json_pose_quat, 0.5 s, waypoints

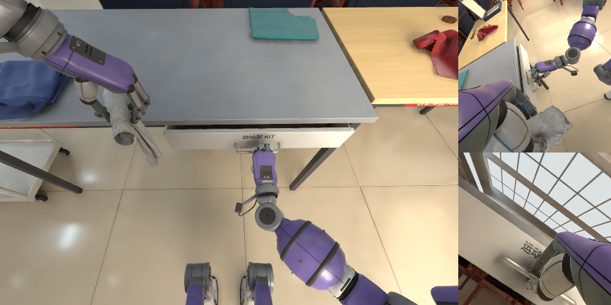R 488 -88 668, 82 2 -57, 57 1 82, 0, tips 15 42 123, 21 50 124, 4 47 123, -12 51 121. L 418 207 919, -5 20 -98, -25 95 21, 26, tips 15 -25 124, 21 -66 125, 4 -67 125, -12 -62 122. Base. Head 0 60. Camera 180 0 1192, 50 0 -87, 0 -100 0
{"right": {"position": [0.488, -0.088, 0.668], "rotation": [0.323, 0.620, 0.635, 0.329], "gripper": 0.000, "thumb": [0.015, 0.042, 0.123], "index": [0.021, 0.050, 0.124], "middle": [0.004, 0.047, 0.123], "ring": [-0.012, 0.051, 0.121]}, "left": {"position": [0.418, 0.207, 0.919], "rotation": [0.014, 0.126, -0.986, -0.104], "gripper": 0.026, "thumb": [0.015, -0.025, 0.124], "index": [0.021, -0.066, 0.125], "middle": [0.004, -0.067, 0.125], "ring": [-0.012, -0.062, 0.122]}, "base": [0.000, 0.000, 0.000], "head": [-0.001, 1.049]}

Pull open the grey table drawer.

{"right": {"position": [0.398, -0.089, 0.672], "rotation": [0.325, 0.621, 0.633, 0.330], "thumb": [0.021, 0.079, 0.099], "index": [0.018, 0.026, 0.111], "middle": [0.005, 0.041, 0.120], "ring": [-0.011, 0.044, 0.118]}, "left": {"position": [0.417, 0.207, 0.919], "index": [0.021, -0.065, 0.124], "ring": [-0.012, -0.061, 0.122]}, "head": [-0.001, 1.047]}
